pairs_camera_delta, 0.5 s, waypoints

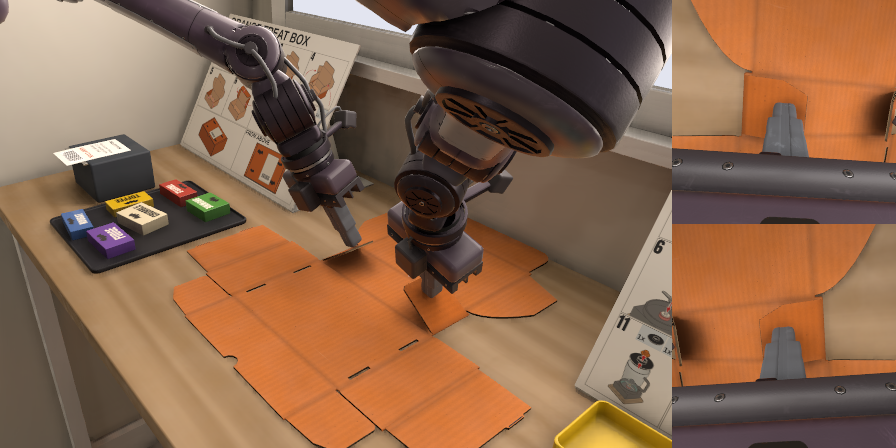R 121 77 763, 11 60 79, 60 60 -54, 0. L 21 18 873, 43 79 43, 60 11 -79, 0. Base. Camera 471, 0 -88 -47

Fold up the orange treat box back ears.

R: position x=+17 y=-34 z=-44 rotation rx=-7.0 ry=+2.6 rz=-5.0 | L: position x=-17 y=-55 z=-4 rotation rx=+7.0 ry=-2.5 rz=+4.9 grip=+1 | base forward=+0 left=+0 turn_left=+0.0
